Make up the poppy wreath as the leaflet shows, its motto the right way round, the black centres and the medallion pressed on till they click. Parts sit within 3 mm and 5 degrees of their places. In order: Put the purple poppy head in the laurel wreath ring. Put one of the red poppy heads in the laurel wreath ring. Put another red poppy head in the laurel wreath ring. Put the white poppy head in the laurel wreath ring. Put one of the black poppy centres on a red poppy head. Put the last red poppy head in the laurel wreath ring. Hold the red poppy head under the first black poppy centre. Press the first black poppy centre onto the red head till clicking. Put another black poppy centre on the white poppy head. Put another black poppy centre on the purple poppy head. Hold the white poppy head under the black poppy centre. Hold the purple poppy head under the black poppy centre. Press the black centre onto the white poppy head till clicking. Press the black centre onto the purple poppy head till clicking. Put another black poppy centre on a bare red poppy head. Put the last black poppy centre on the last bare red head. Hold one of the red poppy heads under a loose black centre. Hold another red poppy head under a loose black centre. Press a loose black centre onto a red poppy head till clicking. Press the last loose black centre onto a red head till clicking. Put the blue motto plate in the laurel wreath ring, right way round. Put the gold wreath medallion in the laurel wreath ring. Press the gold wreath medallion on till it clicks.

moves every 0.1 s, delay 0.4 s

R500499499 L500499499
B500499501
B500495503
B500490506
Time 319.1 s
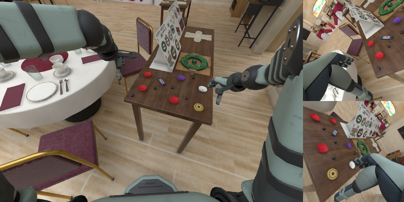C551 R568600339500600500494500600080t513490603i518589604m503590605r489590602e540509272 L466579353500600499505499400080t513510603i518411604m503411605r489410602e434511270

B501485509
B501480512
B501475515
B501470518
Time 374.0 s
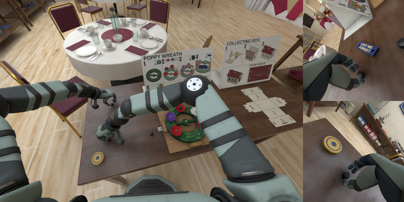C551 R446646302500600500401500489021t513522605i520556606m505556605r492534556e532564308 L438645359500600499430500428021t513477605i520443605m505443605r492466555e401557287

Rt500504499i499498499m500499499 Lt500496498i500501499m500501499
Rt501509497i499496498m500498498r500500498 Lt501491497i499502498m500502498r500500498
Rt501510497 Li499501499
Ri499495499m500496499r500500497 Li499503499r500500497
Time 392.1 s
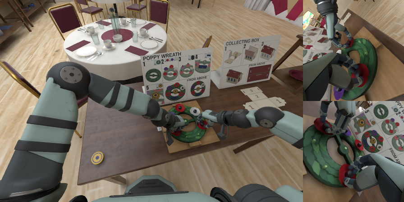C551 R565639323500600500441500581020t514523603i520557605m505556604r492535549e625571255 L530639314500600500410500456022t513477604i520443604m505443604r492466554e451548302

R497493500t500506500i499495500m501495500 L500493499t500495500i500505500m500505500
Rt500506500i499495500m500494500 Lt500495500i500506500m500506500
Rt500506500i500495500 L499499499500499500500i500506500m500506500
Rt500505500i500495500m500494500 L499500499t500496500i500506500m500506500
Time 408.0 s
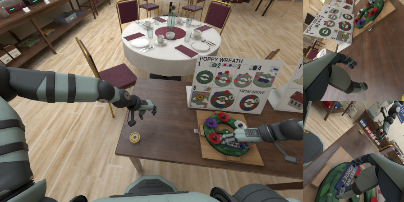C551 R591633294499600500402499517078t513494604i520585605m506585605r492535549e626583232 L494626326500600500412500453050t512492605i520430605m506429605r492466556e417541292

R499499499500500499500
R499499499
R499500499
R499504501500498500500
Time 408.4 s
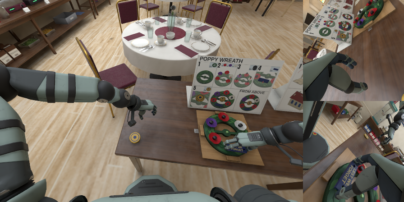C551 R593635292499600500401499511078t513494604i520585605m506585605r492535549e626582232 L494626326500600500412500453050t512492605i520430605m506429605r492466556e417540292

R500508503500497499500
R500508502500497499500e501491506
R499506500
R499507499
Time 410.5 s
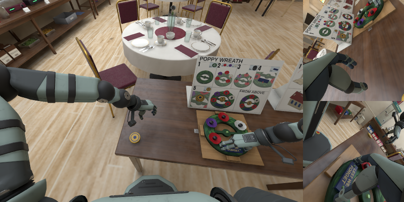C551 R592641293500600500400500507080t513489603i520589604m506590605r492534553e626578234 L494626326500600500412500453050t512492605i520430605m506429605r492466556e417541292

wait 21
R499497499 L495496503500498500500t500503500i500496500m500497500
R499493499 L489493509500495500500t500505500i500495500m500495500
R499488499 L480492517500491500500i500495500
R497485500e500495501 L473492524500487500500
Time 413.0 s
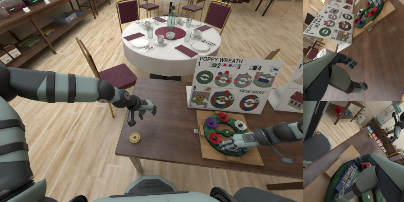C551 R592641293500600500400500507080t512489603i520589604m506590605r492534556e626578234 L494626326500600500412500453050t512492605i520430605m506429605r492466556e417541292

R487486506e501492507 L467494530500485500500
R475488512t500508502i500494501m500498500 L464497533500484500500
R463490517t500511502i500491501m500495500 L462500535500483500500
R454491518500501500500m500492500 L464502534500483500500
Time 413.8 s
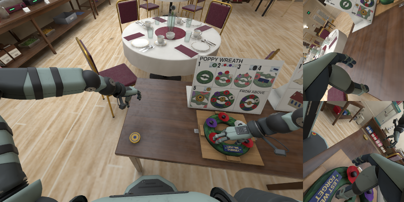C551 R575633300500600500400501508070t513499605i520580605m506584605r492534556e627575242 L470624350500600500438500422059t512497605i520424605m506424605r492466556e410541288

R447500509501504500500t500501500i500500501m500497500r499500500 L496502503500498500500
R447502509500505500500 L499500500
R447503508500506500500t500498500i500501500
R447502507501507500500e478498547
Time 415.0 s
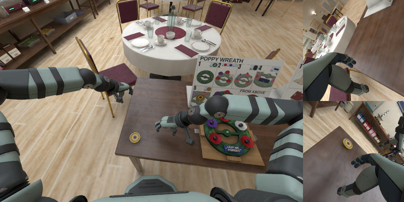C551 R510635309501600500405501532065t512501605i520578605m506579605r492534556e599568296 L464626355500600500446500416059t512497605i520424605m506424605r492466556e409543288

R456506495501510500500
R465506493501508500500
R478504493500506500500
R489502495500504501500
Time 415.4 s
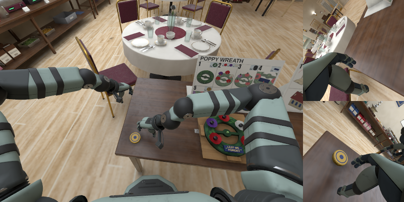C551 R488638308501600500412501547065t512501605i520578605m506579605r492534556e574568309 L464626355500600500446500416059t512497605i520424605m506424605r492466556e409543288

R496501497
hold
hold
hold
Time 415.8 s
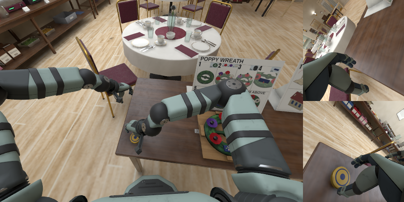C551 R477640306501600500417501555065t512501605i520578605m506579605r492534556e559569312 L464626355500600500446500416059t512497605i520424605m506424605r492466556e410543288

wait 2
R502500499 L501499499
L502499499
R502499499
hold
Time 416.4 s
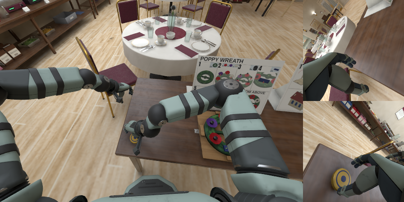C551 R477641306500600500417500556065t512501605i520578605m506579605r492534556e558569312 L464626355500600500446500416059t512497605i520424605m506424605r492466556e410543288

hold
R503506498
R504512498t500501500i500497500m500498500
R503513498t500504500i500494500m500495500
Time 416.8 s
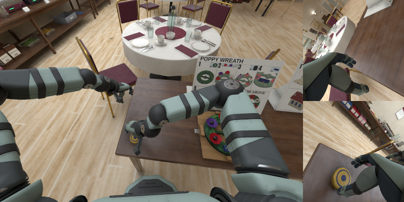C551 R477641306500600500417500555065t512501605i520578605m506579605r492534555e559569312 L465626355500600500446500416059t512497605i520424605m506424605r492466556e410543288

R502512499
R501508499t500504500i500494500m500495500
Rt500504500i500494500m500495500
Rt500504500m500495500
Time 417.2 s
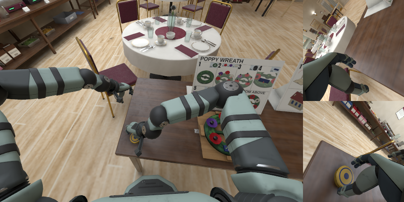C551 R478644305500600500417500556062t513502605i520575605m506577605r492534556e560572312 L465626355500600500446500416059t512497605i520424605m506424605r492466556e410543288

R501500499500499499500t500499500i499500500m500495500
Rm500495500
R501499499t500502500i500498500m500499500
Rt500509500i500496500m500499500r500500498
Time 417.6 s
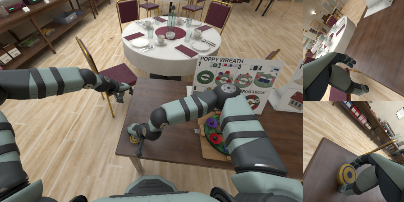C551 R478647305500600500417500556052t512505605i520570605m506571605r492534556e560573312 L465626355500600500446500416059t512497605i520424605m506424605r492466556e410543288

Rt500510500
R500499499501500501500i500496500m500498499r500500497
R500494499m500497499
R503489500t501507500m500496499r500500498e505497500
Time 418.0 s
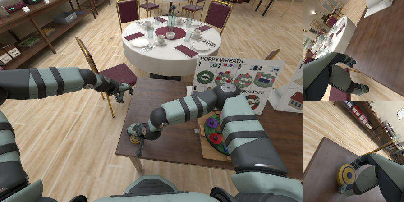C551 R478647305501600500416501555052t512504605i520569605m506569605r492534555e560573312 L465626355500600500446500416059t512497605i520424605m506424605r492466556e410543288

R513487505500500501500r500500498
R526487510500501501500r500500498
R539487513
R547487512500502500500r500500498
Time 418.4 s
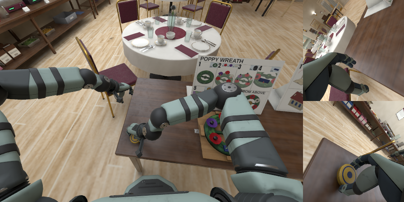C551 R479644305500600500416500555051t512506605i520569605m506569605r492534552e560572312 L465626355500600500446500416059t512497605i520424605m506424605r492466556e410543288

R552488510500503500500e556497478
R553488508500503500500
R553490507500504500500r499501499
R553491506500505500500
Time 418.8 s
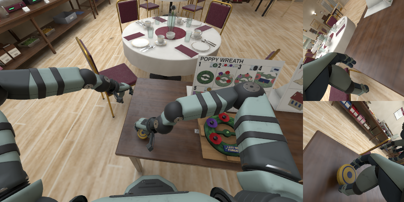C551 R493639311500600501417499556051t513506605i520569605m506569605r492534550e578568308 L465626355500600500446500416059t512497605i520424605m506424605r492466556e410543288

R553492505499506500500
R554493504500507500500
R554493503500508500500e536506453
R554494502500509499500e530508453
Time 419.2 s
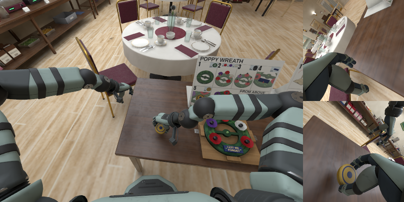C551 R515635315499600501421499561051t513506605i520569605m506569605r491535549e601567294 L465626355500600500446500416059t512497605i520424605m506424605r492466556e409543288

R553495501500510499500
R553495500500510500500
R553496499499511500500
R553497498499512500500
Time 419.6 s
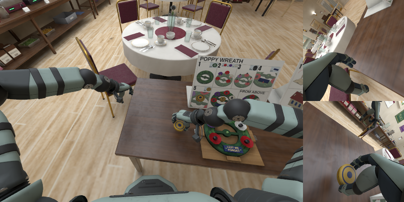C551 R538632317499600501429499570051t513506605i520569605m506569605r491535548e618569273 L464626355500600500446500416059t512497605i520424605m506424605r492466556e409543289

R553498498500513500500
R554499496500514500500
R553502494500515499500
R551504492500515499500
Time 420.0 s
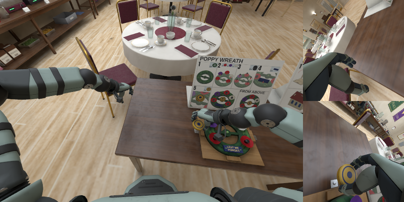C551 R564631318499600500443499582051t513506605i520569605m506569605r491535548e625573252 L464626355500600500446500416059t512497605i520424605m506424605r492466556e409543289

R543506491500514500500
R534507491500512500500
R521506492500508499500e498500488
R511503495500504499500
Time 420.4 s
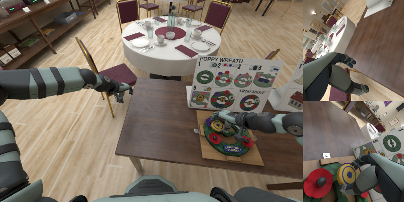C551 R584632317499600501460499592051t513506605i520569605m506569605r491535548e627577235 L464626355500600500446500416059t512497605i520424605m506424605r492466556e409543289

R504502497
R500500498500501500500
R499499499
hold
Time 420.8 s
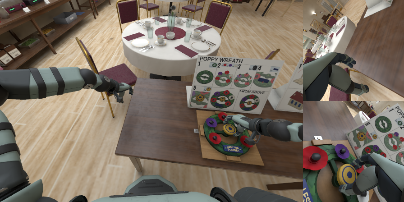C551 R595634315499600501472499596051t513506605i520569605m506569605r491535548e626578228 L464626355500600500446500416059t512497605i520424605m506424605r492466556e409544289

R499500499
R498504499500500499500
R497508499499500499500
R497508499
R498507499t501506500m500498500
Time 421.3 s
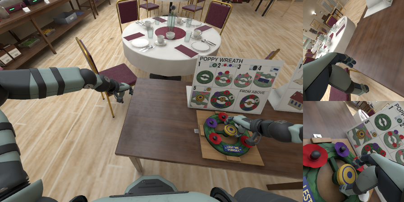C551 R595635315499600501472499596051t513506605i520569605m506569605r491535548e626578227 L464626355500600500446500416059t512497605i520424605m506424605r492466556e409544289

R499506499t500502500i500499500m500499500
R499506499t500499500i500501500m500501500
hold
R499501499500499500500t500499500i500501500m500501500
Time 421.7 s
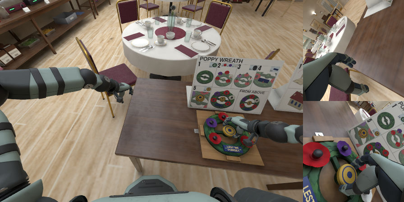C551 R594638314500600500472500596051t513506605i520569605m506569605r491535548e626578228 L464626355500600500446500416059t512497605i520424605m506424605r492466556e409544289

Rt500499500i500501500m500501500
Rt500497500i500503500m500503500
Rt500496500i500504500m500504500
Rt500497500i500505500m500505500r500499502
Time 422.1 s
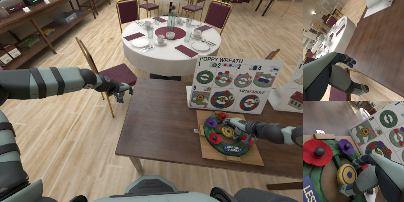C551 R594640315500600500472500596054t513504605i520570605m506570605r491535548e626578229 L464626355500600500446500416059t512497605i520424605m506424605r492466556e409544289

Rt500499500r500499504
Rt500501500r500499505
R499498499r500500505
R498498499
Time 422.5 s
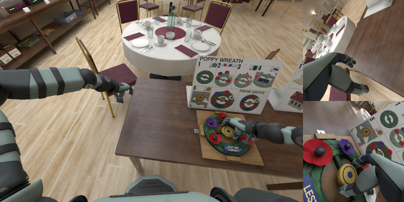C551 R594640315500600499472500596062t513501605i520575605m506575605r491535549e626578229 L464626355500600500446500416059t512497605i520424605m506424605r492466556e409544289

hold
hold
hold
R499495499
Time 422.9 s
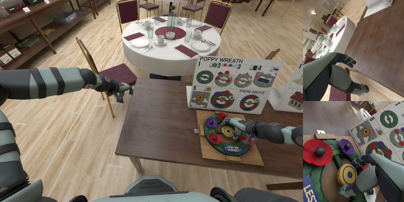C551 R594640314500600499472500596062t513501605i520576605m506576605r491534555e626578229 L464626355500600500446500416059t512497605i520424605m506424605r492466556e409544289

R499491499t500501500i500498500m499498500
R499490499t500505500i500495500m499495500
R499491498t500508500i500491500m500491500
R499494498t500510500i500490500m500489500
Rt500511500i500489500m500489500
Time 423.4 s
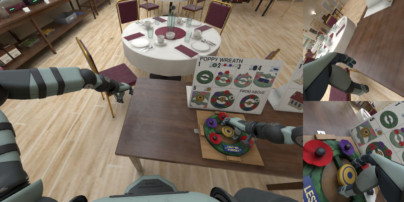C551 R594639314500600499472501596062t513501605i520576605m506576605r491534555e626578229 L464626355500600500446500416059t512497605i520424605m506424605r492466556e409544289

Rt500510500i500495500m500495500
Rt500503500i500495500m500495500
Rt500503500i500497500
Rt500500499i500499500m500499500
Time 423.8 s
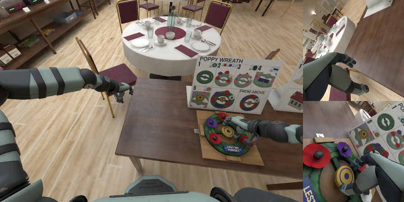C551 R594636314500600500472500596044t513510605i520567605m505566605r491534555e626578228 L464626355500600500446500416059t512497605i520424605m506424605r492466556e409544289

Rt500506499i499497499m500498499r500500499
Rt500502500i500499500m500499500r500499500
R499501499t500502500i500498500
R499504499t500505500i500497500m500497500r500500498
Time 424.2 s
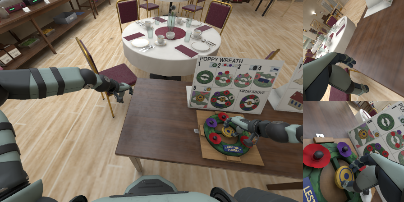C551 R594636314500600499472500596031t513517604i520561605m505560605r491534555e626578228 L464626355500600500446500416059t512497605i520424605m506424605r492466556e409544289

R500508499t500501500i499500500m500500501r500500501
R500510499t500499500i500501500m500501500
R500512498
R501511498i501503501m500503501
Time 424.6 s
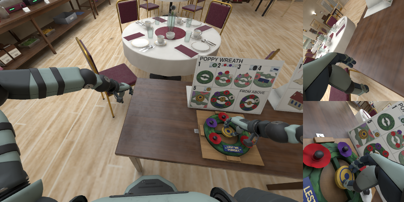C551 R594637314500600499472500596026t513519604i520559605m505559605r491534555e626578228 L464626355500600500446500416059t512497605i520424605m506424605r492466556e409544289

R501501498i501504501m500503501
R500491497t500498501m500504501
R500489498t500499501i500504501
Ri500501500m500501500
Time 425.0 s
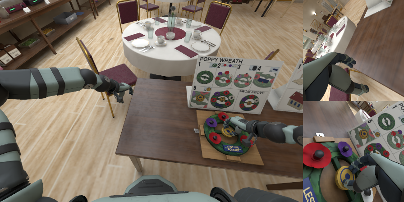C551 R594638316500600501472499596025t513520604i520557605m505558604r491534556e627578230 L465626356500600500446500416059t512497605i520424605m506424605r492466556e410544290

Rt500501500i500499500m500499500
hold
R498499500t500499500i500501500m500501500
R494496502501500500500t500495500i500505500m500504500
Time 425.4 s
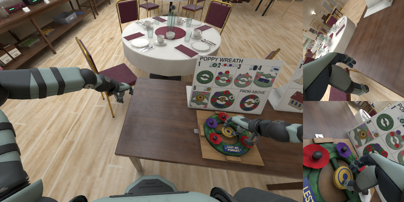C551 R594635314500600499472501596030t513518605i520561606m505561605r491534556e626578228 L464626355500600500446500416059t512497605i520424605m506424605r492466556e409543289

R488491504t500491500i500508500m500508500
R477487507t500489500i500510500m500510500
R467485511t500488500i500511500m500511500
R459486514m500508500
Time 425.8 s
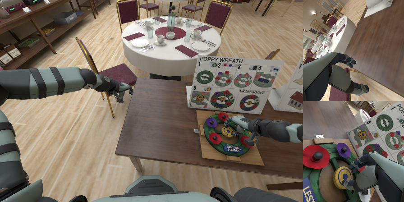C551 R593635315500600500472500596031t513518605i520562606m505562605r491534556e626578229 L464626355500600500446500416059t512497605i520424605m506424605r492466556e409544289

R455487516
R454488517
R454490516
R453492515
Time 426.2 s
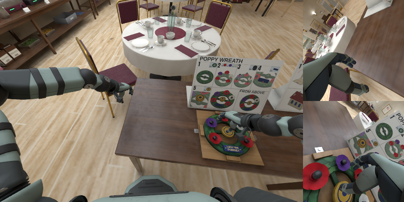C551 R578629320500600500472500596057t513504605i520575606m505574605r491534556e627575240 L464626355500600500446500416059t512497605i520424605m506424605r492466556e409544289

R452493515
R453495516e471485557
R454497516e467488553
R460500514e469492543
